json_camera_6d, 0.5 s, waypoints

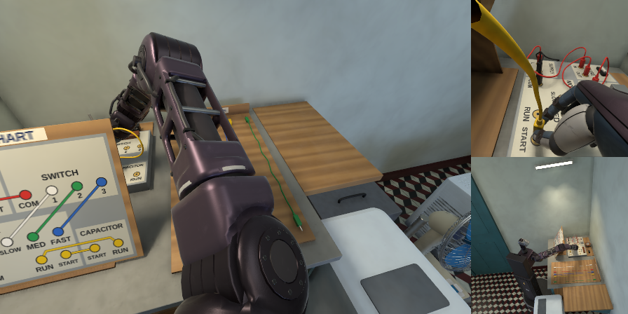R -377 36 584, -9 98 18, -99 -11 10, 2, tips 16 28 104, 19 47 106, 6 38 53, -8 36 47, -18 35 42. Base. Head -80 42. Camera 485, 0 -74 -67
{"arm": {"position": [-0.377, 0.036, 0.584], "rotation": [-0.118, 0.165, -0.979, -0.989, -0.111, 0.101], "gripper": 0.002, "thumb": [0.016, 0.028, 0.104], "index": [0.019, 0.047, 0.106], "middle": [0.006, 0.038, 0.053], "ring": [-0.008, 0.036, 0.047], "little": [-0.018, 0.035, 0.042]}, "base": [0.000, 0.000, 0.000], "head": [-1.396, 0.734]}

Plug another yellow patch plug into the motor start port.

{"arm": {"position": [-0.377, 0.033, 0.582], "rotation": [-0.120, 0.148, -0.982, -0.988, -0.112, 0.104], "gripper": 0.000, "thumb": [0.019, 0.043, 0.099], "index": [0.016, 0.031, 0.099], "middle": [0.006, 0.038, 0.053], "ring": [-0.008, 0.036, 0.047], "little": [-0.018, 0.035, 0.042]}, "base": [-0.001, 0.000, 0.000], "head": [-1.396, 0.734]}
